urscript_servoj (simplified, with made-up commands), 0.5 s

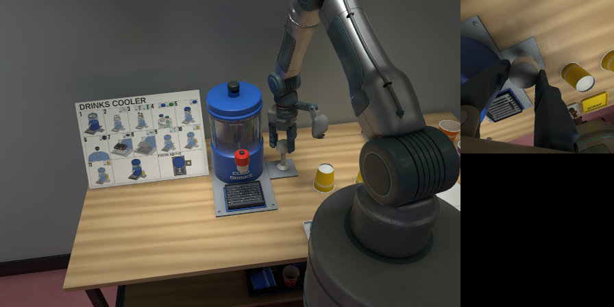R joints 2 51 106 -10 28 -121, 541 -34 113, -7 -8 -99, -79 -61 11, 48. Torso joints 254. Base. Camera -355 441 936, 74 -22 -64, -33 -94 -6
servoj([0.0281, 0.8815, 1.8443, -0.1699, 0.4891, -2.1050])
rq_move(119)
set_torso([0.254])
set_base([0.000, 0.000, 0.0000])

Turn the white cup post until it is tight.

servoj([0.0358, 0.8839, 1.8341, 0.0775, 0.5112, -1.1471])
rq_move(147)
set_base([0.000, 0.000, -0.0003])
